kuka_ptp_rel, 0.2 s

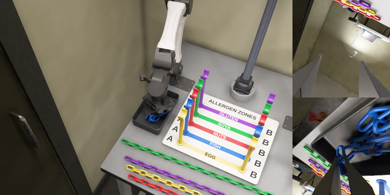R joints 12 -24 142 36 92 -52, 303 -291 55, 44 6 -90, -81 45 -37, 14. L joints -25 -44 165 -21 49 9, 349 307 142, 95 -27 -13, 23 93 -27, 75. Camera 981 107 1195, -52 -31 -80, -47 88 -4

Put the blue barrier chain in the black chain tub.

R: PTP_REL {A1 -0.01, A2 0.17, A3 0.00, A4 -0.70, A5 0.00, A6 -0.10}
R: GRIP(25.4)
